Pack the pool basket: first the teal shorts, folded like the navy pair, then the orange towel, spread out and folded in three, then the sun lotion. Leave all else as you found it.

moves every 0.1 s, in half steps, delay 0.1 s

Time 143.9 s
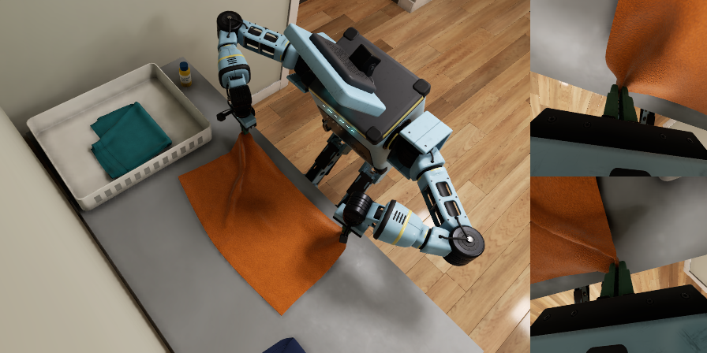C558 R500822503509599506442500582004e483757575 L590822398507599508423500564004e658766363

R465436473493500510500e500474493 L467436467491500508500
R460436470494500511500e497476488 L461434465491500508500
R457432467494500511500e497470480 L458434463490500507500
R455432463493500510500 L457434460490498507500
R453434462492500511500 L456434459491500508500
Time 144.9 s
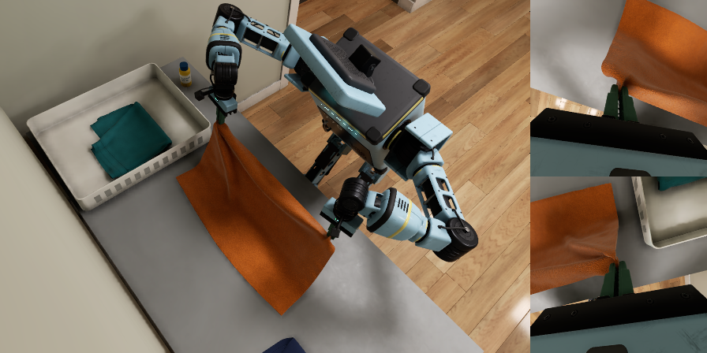C558 R477786485489599491442500582004e482742567 L567786377491599489424500565004e645753362

R451442458490500513500 L451442458487498510500
R452444461490500513500e502472474 L453444459487500510500
R452448461492500514500 L452448461489500512500
R453450462492500514500 L453450462489500512500
R455454463490500513500 L456454462488500509500
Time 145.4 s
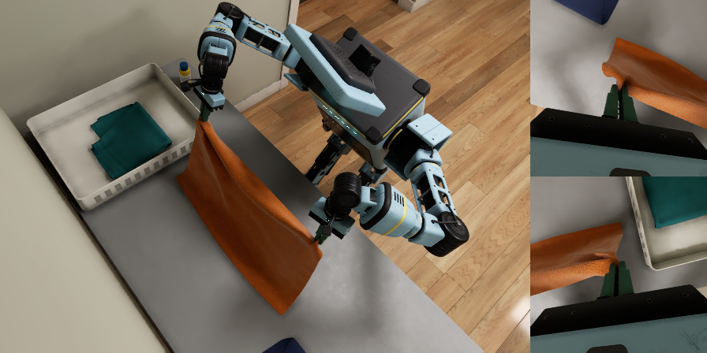C558 R464770473477596484442500582004e481735558 L554770366482596478423500564004e636746362

R457456465492500511500 L458456463488500509500
R458460466494500511500 L458458466490498510500
R463462467494502511500 L461462468491498508500
R464466468493502510500 L463466469492500507500e477476510
R466470472494500508500 L466470472492500507500e478482509
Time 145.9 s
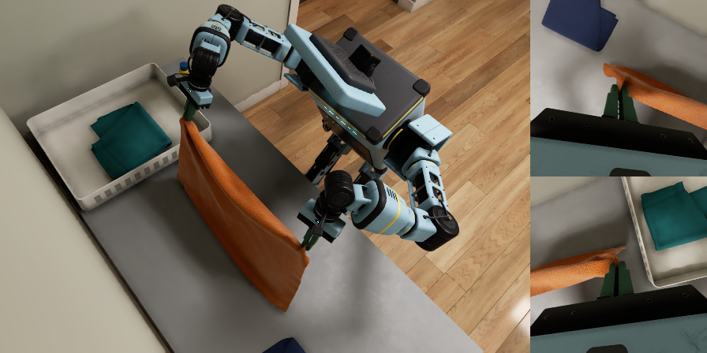C558 R452759464468592478443500582004e481731550 L543759357475592470423500564004e627742364

R471476478496500509500 L473474477492500507500e480488507
R482486487 L484486485
R495494496499500502500
R500498500
hold
